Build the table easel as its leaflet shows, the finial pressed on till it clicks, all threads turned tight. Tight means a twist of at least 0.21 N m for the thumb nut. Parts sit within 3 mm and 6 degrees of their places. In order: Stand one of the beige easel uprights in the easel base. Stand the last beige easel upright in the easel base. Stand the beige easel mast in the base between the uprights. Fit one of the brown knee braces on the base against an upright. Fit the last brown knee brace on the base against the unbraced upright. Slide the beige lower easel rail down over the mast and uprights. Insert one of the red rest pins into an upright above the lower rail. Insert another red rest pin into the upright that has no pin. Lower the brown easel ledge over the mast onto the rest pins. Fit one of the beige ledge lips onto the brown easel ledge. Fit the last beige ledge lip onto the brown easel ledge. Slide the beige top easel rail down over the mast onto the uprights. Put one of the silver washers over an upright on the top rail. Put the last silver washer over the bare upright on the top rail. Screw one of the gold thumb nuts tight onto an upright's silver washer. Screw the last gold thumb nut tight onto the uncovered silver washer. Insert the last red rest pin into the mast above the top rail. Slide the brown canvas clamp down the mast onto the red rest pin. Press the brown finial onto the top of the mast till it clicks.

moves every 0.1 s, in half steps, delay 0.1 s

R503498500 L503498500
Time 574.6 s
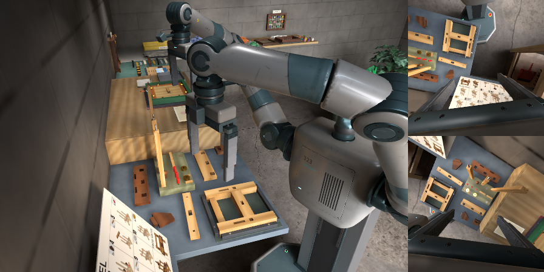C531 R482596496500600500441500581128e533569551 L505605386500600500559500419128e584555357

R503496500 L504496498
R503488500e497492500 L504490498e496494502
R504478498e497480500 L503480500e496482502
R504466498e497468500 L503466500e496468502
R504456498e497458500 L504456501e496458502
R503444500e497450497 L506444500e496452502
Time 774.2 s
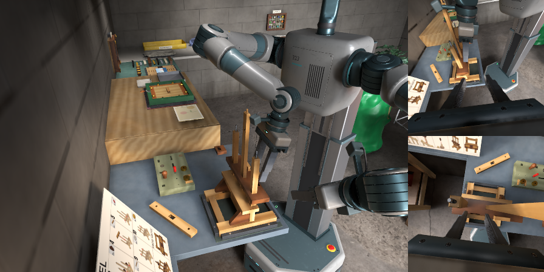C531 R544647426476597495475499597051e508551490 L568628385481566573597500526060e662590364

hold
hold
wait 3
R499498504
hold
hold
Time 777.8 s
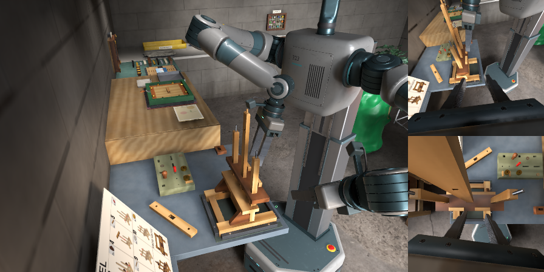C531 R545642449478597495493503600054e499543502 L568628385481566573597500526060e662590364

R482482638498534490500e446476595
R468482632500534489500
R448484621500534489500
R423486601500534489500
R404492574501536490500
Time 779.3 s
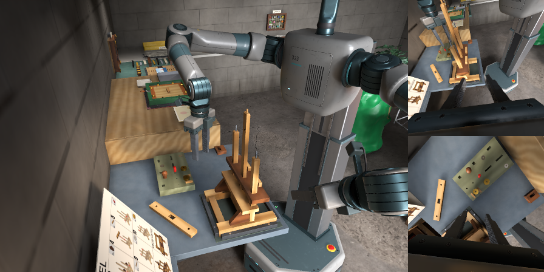C531 R494653460499600501561500579054e477559538 L568628385481566573597500526060e662590364

R436572405
R437572404
R438574402497502503500
R440574404
R440574404
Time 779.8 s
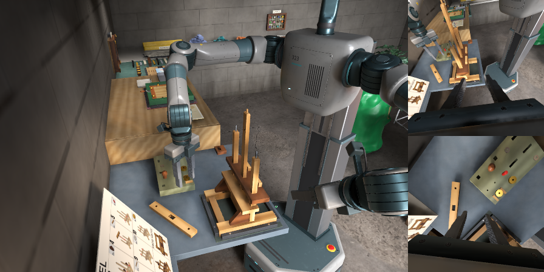C531 R478670437501600501565499576054e482573520 L568628385481566573597500526060e662590364

R444570408
R453566419
R465554439
R479538461
R491522480
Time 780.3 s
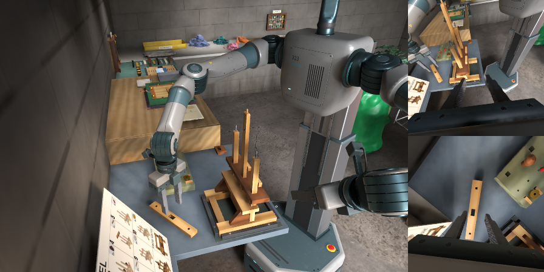C531 R470682424501600501565499576054e494589502 L568628385481566573597500526060e662589364

R498510493
hold
hold
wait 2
R503498503
hold
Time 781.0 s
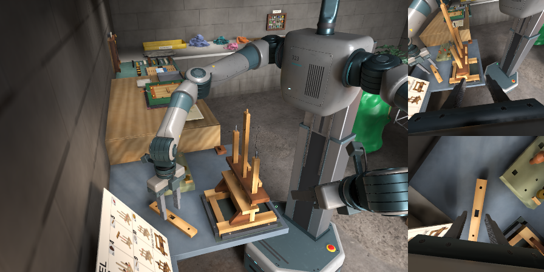C531 R469684422500600500565500576054e496590500 L568628385481566573597500526060e662590364

hold
R504504504
R504510504
R504524504
R503532506
R503536506
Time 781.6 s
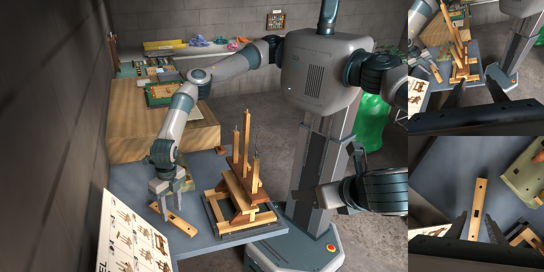C531 R470687423500600500565500576054e497592500 L568628385481566573597500526060e662590364

R502532507
R503524506
R503516506
hold
hold
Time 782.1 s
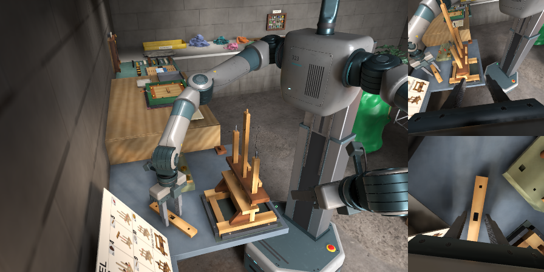C531 R470693423500600500565500576054e498596499 L568628385481566573597500526060e662590364

hold
R502498504500500500460
R502498504500500500460
R502496504500500500460
R503496503500500500490
R503490503500500500490
